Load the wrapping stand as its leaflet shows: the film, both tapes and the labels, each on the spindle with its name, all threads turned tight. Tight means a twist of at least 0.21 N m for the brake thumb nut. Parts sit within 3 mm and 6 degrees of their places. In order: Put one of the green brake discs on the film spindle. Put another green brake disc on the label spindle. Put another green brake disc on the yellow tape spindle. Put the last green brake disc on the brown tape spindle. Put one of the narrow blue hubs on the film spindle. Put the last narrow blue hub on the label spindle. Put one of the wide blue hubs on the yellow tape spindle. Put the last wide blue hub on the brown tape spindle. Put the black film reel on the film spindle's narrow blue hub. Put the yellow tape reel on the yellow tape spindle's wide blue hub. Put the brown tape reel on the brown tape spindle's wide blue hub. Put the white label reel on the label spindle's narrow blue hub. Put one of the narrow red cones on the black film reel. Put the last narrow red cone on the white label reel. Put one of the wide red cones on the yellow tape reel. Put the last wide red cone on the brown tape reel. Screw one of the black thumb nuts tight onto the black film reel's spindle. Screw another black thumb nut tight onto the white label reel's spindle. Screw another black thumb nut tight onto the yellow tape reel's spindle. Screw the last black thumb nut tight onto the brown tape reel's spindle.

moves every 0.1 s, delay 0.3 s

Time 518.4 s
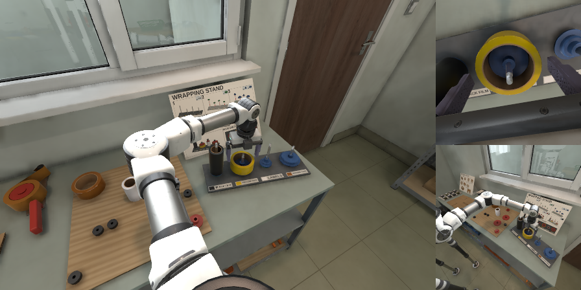C542 R525641390500600500598500522110e461574327

R494465475501496500500
R477469473502496500500
R463476473502495501500
R451485476502495501500
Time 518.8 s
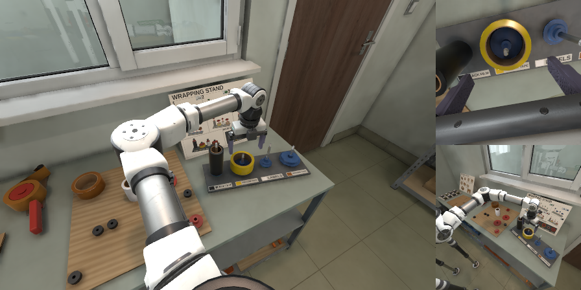C542 R525627383499600502597500525110e457566323

R446492480502495501500
R443498484501495501500e462501462
R442501487501495501500e466505463
R442504488502495501500e469506462
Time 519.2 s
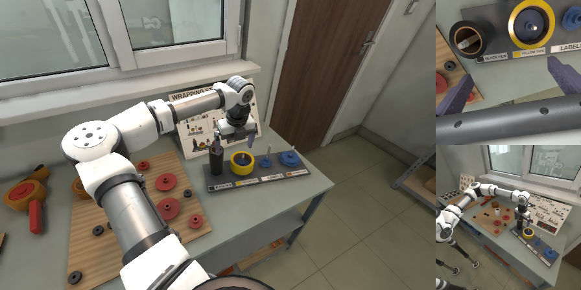C542 R508619373498600505595500532110e442561310

R442506489502495501500e472504461
R442507491502495501500
R441507492502495501500
R441509493502495501500
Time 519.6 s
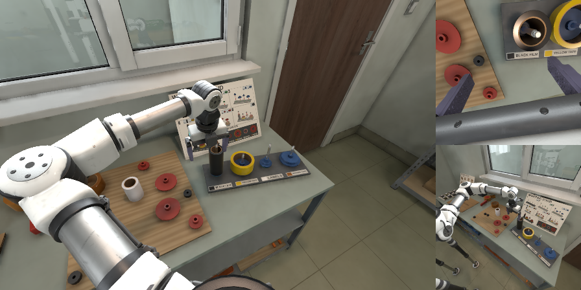C542 R485621368497600508592500538110e429563294

R442510493502494502500
R442511494502494502500
R442510495502495502500
R442511495502495501500
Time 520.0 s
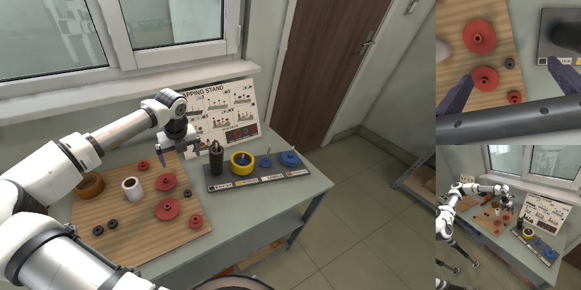C542 R462624365495599510589500545110e421565280

R442512496502495501500
R442513497502495501500
R442512497502495502500
R442513497502495502500
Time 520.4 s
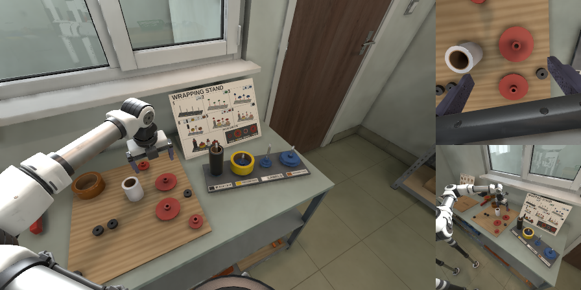C542 R439629363493599512586500551110e417568269

R442513498502495502500
R442514499502495502500
R442514500503494502500
R443514500503494502500
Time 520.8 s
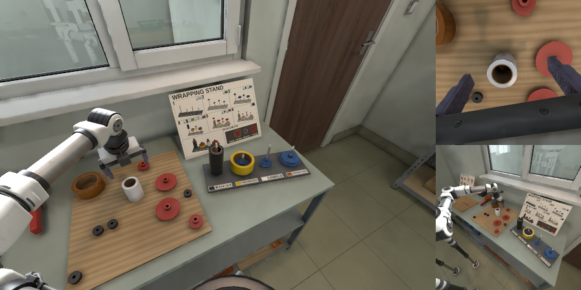C542 R416634361490598514582500557110e415571263

R443514501502495502500
R444514502502495502500
R446514503502495502500
R454512502502496502500
